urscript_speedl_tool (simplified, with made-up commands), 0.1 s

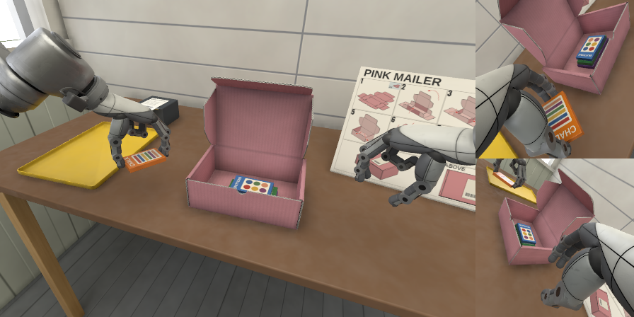R 248 259 347, -15 97 21, -55 -26 79, 44, tips 14 21 134, 26 81 135, 7 81 136, -11 43 71. L -197 295 480, 1 100 -1, -77 0 -64, 75, tips 11 -6 134, 26 -97 135, 8 -97 135, -11 -47 60. Base. Camera 411, 2 52 85, 100 -3 0

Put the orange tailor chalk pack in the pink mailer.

right: speedl(in_tool([0.000, 0.000, 0.000, 0.00, 0.00, 0.00]), a=5)
right: rq_move(146)
right: set_thumb([0.000, 0.000, 0.000])
right: set_index([0.000, 0.000, 0.000])
right: set_middle([0.000, 0.000, 0.000])
right: set_ring([0.000, 0.000, 0.000])
left: speedl(in_tool([0.214, -0.103, -0.012, 0.01, 0.00, -0.79]), a=5)
left: rq_move(107)
left: set_thumb([0.000, 0.000, 0.000])
left: set_index([0.000, 0.000, 0.000])
left: set_middle([0.000, 0.000, 0.000])
left: set_ring([0.000, 0.000, 0.000])
set_base([0.000, 0.000, 0.00])
